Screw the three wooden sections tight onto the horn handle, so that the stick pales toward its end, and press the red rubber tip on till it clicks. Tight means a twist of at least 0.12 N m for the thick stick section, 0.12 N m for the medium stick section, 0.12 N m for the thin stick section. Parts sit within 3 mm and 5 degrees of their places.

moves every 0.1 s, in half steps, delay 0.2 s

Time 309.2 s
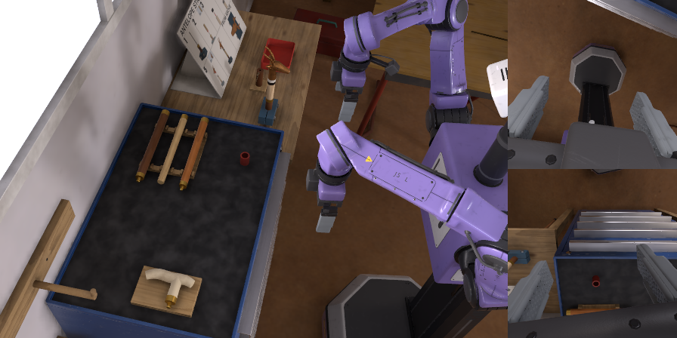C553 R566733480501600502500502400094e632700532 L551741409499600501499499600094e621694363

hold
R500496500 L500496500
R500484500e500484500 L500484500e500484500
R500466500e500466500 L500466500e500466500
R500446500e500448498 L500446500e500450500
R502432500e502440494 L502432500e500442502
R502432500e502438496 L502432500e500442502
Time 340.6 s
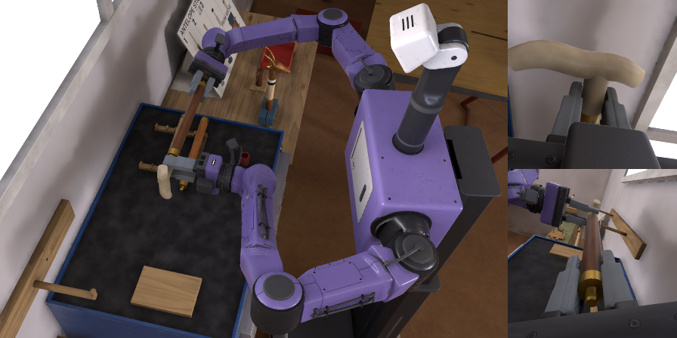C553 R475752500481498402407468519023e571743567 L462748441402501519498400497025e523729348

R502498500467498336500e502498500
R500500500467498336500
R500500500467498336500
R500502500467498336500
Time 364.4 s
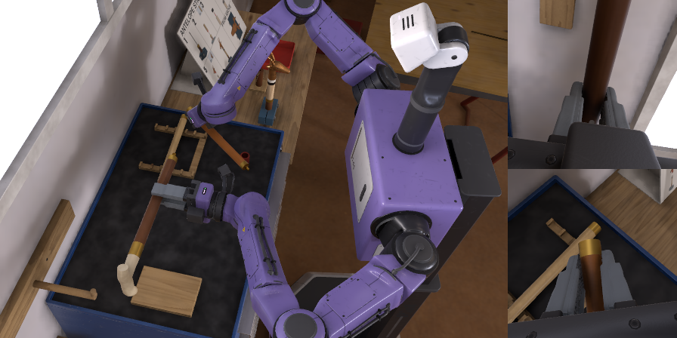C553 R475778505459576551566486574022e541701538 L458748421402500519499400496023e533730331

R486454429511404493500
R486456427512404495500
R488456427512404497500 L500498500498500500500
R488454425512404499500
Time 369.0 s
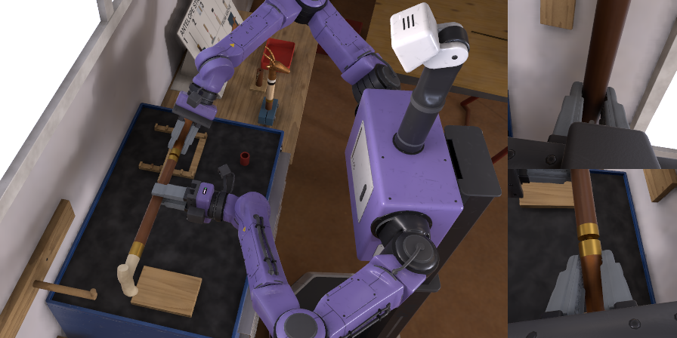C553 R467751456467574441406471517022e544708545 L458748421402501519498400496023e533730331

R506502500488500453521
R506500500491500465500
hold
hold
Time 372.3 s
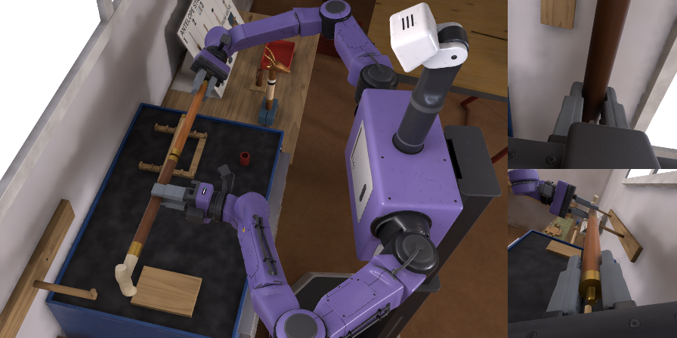C553 R476751500480500402418445517021e572737568 L458748421402501519498400496023e533730330

R500498500490500453500
R500498500481502405500
R500500500472502368500
R500500500466502348500
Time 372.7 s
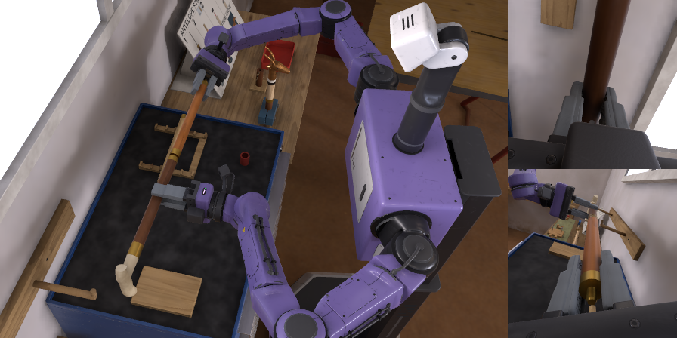C553 R476751500480500402410461518021e572737568 L458748421402501519498400496023e533730330

R500500500466502342500
R500500500465500338500
R500498500465500338500
R502498500465500338500 L502498500498502502500
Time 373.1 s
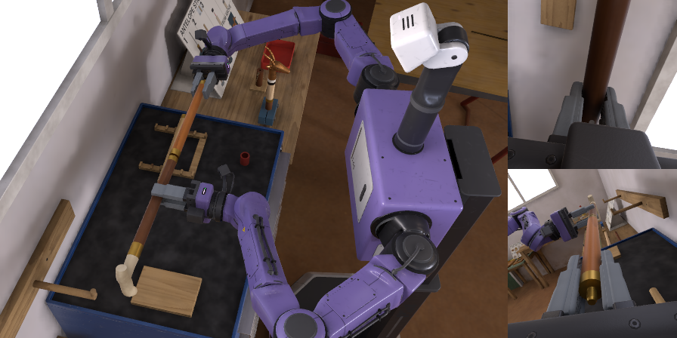C553 R478752500479498402411543519021e572736568 L458748421402501519498400496023e533730331

R502498500465500338500
R502498500465500338500
R502498500465500338500
R502498500463500338500
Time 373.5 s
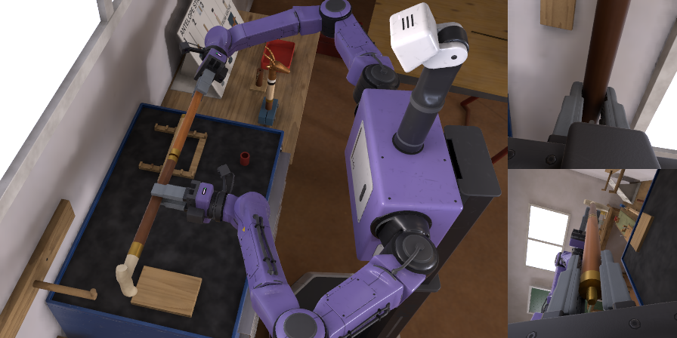C553 R480751499477498403476597504021e572735568 L458748421402501519499400496023e533730331

R502500500463500336500
R502500500463500336500
R502500500463500338500
R502500500463500338500
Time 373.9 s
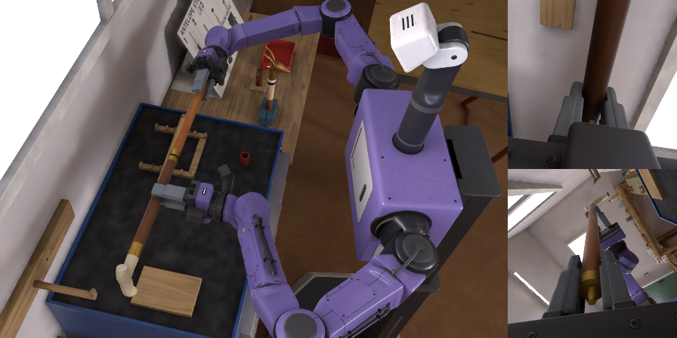C553 R481749499475500403558580485021e572735568 L458748421402501519499400496023e533730331

R502498500463500338500
R502498500463500338500 L502498500500502500500
R502498500463500338500
R500498500463500338500
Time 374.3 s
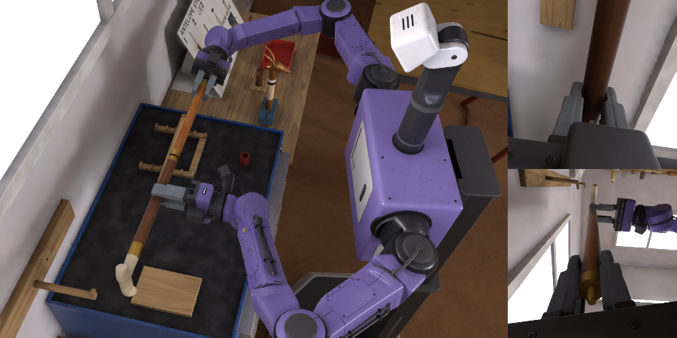C553 R479747499476503403597494476021e572735568 L458748421402501519499400496023e533730330

R500498500463500338500
R500498500463502338500
R502498500463502338500
R502498500467502354500
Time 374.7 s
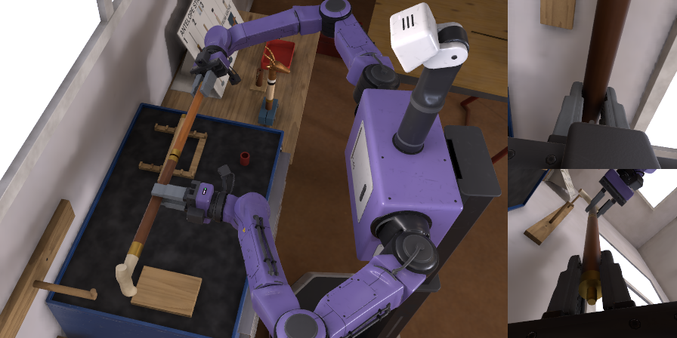C553 R477747500478503403557419484021e572735568 L458748421402501519498400496023e533730330

R502498500485502433500e502510500 Le500502498
R500498500504500528514
R500500500522500605512
R500500500529500644500
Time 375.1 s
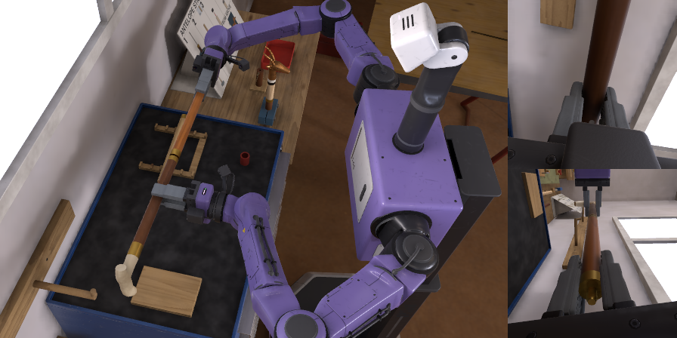C553 R477747500479503402522403492021e572736568 L458748421402501520498400496023e533730330

R502500500534500658500
R502500500535500662500 L500498500
R502500500537500664500
R502500500537498664500
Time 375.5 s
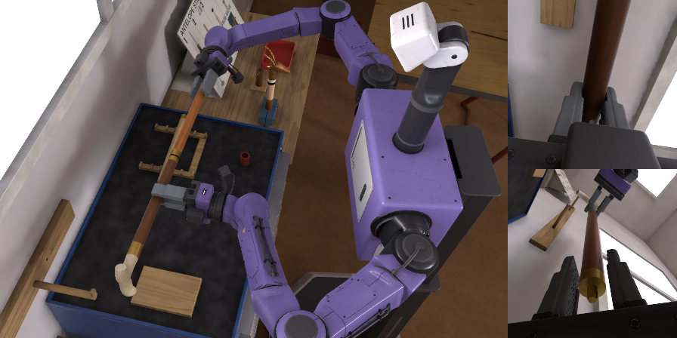C553 R478747500476502403588459478033e572737568 L458748421402501520498400496023e533730330

R500500500537498664500
R500500500537498664500
R500498500535500664500
R502498500535500664500
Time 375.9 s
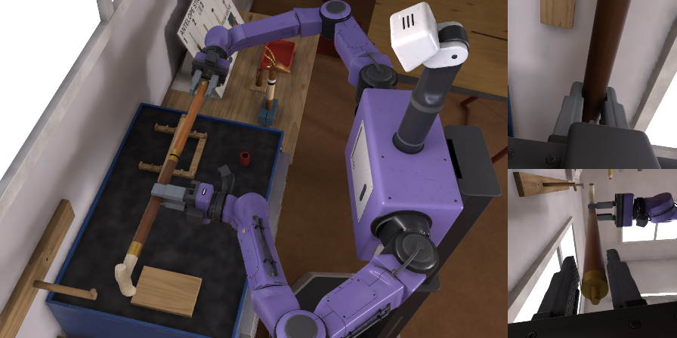C553 R480748499476501403587545479033e572738568 L458748421402501520498400496023e533730330

R502498500535500664500e502512498
R502498500537500664500
R502500500537500664500
R502498500537500664500
